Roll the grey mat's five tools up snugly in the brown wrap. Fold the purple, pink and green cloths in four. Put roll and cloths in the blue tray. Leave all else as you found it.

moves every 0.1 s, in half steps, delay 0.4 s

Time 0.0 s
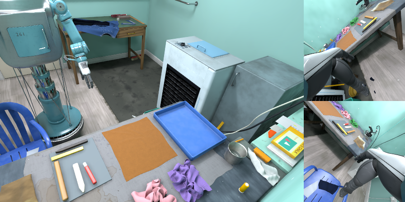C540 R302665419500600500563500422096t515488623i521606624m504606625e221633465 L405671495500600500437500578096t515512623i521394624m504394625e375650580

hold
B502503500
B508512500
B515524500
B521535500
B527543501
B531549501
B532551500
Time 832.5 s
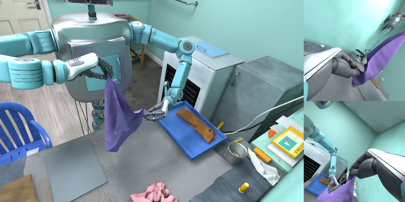C540 R467582377551575543566434535000t511545623i520550625m504555627e363569372 L507645400407521470470503595000t513461625i521451625m505451625e559600496

R446542502500520488500 L502474508485510473500
R445542504500520488500 L500476509485510473500
R447542505501520489500 L500478509484508475500
R449544506501518489500 L500480509482506474500
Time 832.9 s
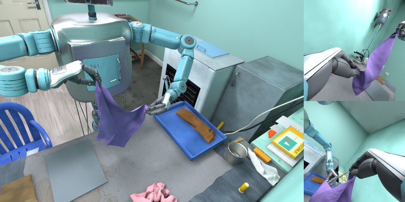C540 R458588376565568534565427523000t512545623i520550625m504555627e346577377 L509639403411537472478519596000t512461625i521451625m505451625e560594500

R448544507499516490500 L495482509482506474500
R448544510499516493500 L493484508481506473500
R450544511499516493500 L492486507481504473500
R451544514499514493500 L487488507481502476500
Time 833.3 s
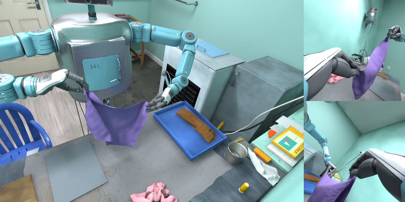C540 R447597377575562524561422513000t512545623i520550625m504555627e332584387 L509634405418551473489533594000t512460625i521452625m505451625e561589502

R450544515498514495500 L483490506481502476500
R451544518498514495500 L479492504480502475500
R451544518498512495500 L476490502479500477500
R452546521498510495500e477504549 L474492501478500478500e500514509
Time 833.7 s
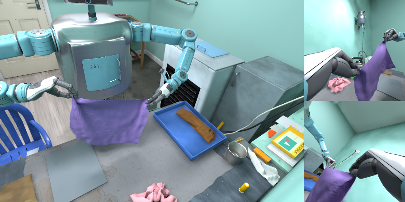C540 R437605378580558515557418506000t512545623i520550625m504555626e322586399 L508631406427561469499545589000t512460625i521452625m505450625e561588506

R451546523497510496500 L471494502480500479500e496534511
R452544524497510496500 L469496501480498479500
R455542523499508497500 L472498500479496481500i498516492
R462536518501506498500 L475498500481498485500
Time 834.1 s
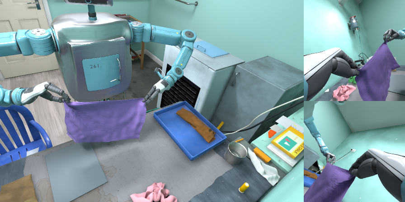C540 R426615382585553505553415501000t512545623i520550625m504555626e316586409 L504629407439568459511558581000t512460625i521452625m505450625e561591509

R472528514500504500500 L482500499487498490500
R484516507 L491500500494500494500
hold
R500500500500500500500 L500498500498500499500
